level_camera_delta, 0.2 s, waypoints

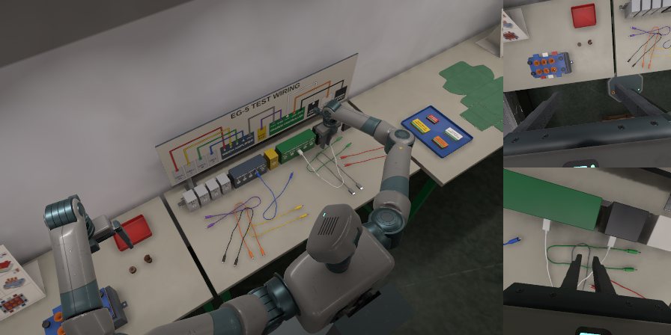R 325 1422 1133, 0 100 1, 79 -1 61, 26. L -461 969 374, 0 100 0, 85 0 53, 128. Base. Camera 1513, -3 82 57, 100 4 0

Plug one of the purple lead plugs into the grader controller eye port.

R439500456499483500504 L498501501500500500500 B500500500
